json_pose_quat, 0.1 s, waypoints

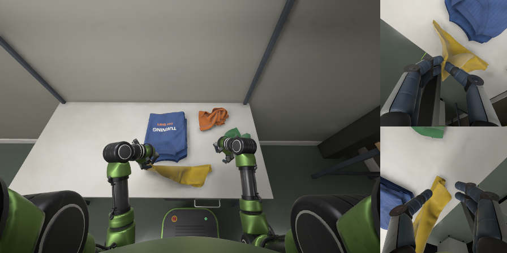R 425 -172 1002, 0 0 -100, -77 -64 0, 44, tips 0 -31 145, 12 30 147, -12 30 147. L 356 188 1072, 0 0 -100, 57 -82 0, 0, tips 0 8 145, 12 -9 147, -12 -9 147. Base. Head 0 57. Camera 101 -3 1795, 54 0 -84, 0 -100 0
{"right": {"position": [0.425, -0.172, 1.002], "rotation": [0.002, -0.905, 0.425, -0.001], "gripper": 0.044, "thumb": [0.000, -0.031, 0.145], "index": [0.012, 0.030, 0.147], "middle": [-0.012, 0.030, 0.147]}, "left": {"position": [0.356, 0.188, 1.072], "rotation": [0.000, 0.954, 0.299, 0.002], "gripper": 0.000, "thumb": [0.000, 0.008, 0.145], "index": [0.012, -0.009, 0.147], "middle": [-0.012, -0.009, 0.147]}, "base": [0.000, 0.000, 0.000], "head": [0.000, 1.000]}

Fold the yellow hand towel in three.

{"right": {"position": [0.425, -0.171, 1.002], "rotation": [-0.002, -0.906, 0.424, 0.001], "index": [0.012, 0.029, 0.146]}, "left": {"rotation": [0.001, 0.953, 0.302, 0.000], "thumb": [0.000, -0.022, 0.127], "index": [0.012, 0.014, 0.135], "middle": [-0.012, 0.015, 0.134]}, "base": [-0.003, 0.071, -0.001], "head": [-0.008, 1.002]}
